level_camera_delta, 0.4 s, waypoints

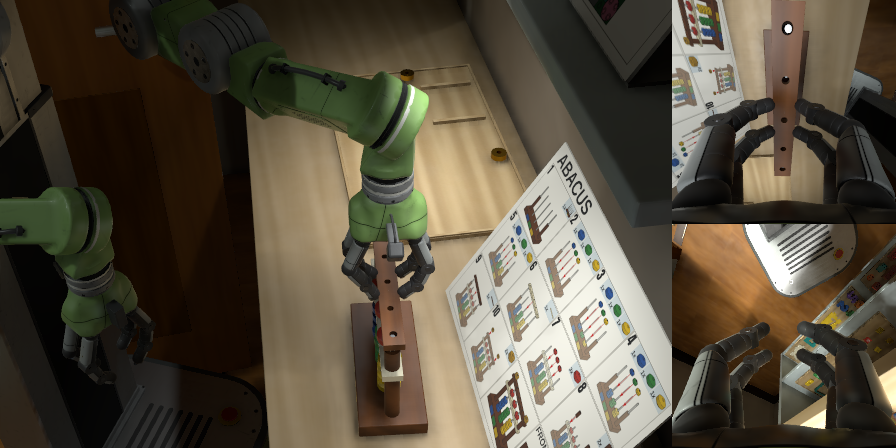R -338 940 799, 0 100 0, 69 0 72, 30, tips 18 -23 146, 18 23 147, -18 23 147, -18 -23 147. L 36 804 800, 0 100 0, -100 0 -4, 21, tips 19 19 146, 18 -18 145, -18 -18 145, -18 19 146. Base. Camera 982, -2 66 75, 100 4 0

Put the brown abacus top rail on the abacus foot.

R500500500500500500501t500499500i500501500m500501500r500499500 L500510500500500500485t500489496i500516494m500517493r500482493
